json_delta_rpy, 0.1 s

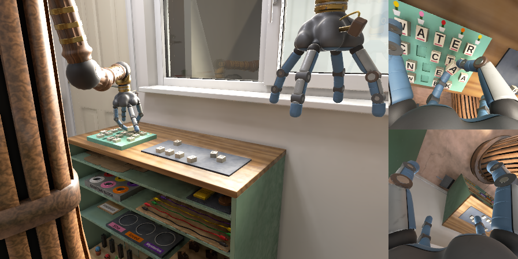R 415 -417 320, 0 0 -100, 0 100 0, 195, tips 0 -110 179, 109 0 179, 0 109 179, -109 0 179. L 487 545 79, 6 -3 -100, 96 -28 7, 29, tips 0 24 179, 136 0 165, 0 -24 179, -140 0 163. Base. Camera -180 -648 419, 66 70 -26, 73 -69 -1

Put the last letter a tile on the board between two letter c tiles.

{"left": {"position": {"x": -4.0, "y": 22.6, "z": -1.9}, "rotation": {"roll": 0.0, "pitch": -0.5, "yaw": 6.3}, "grip": 0.07}}
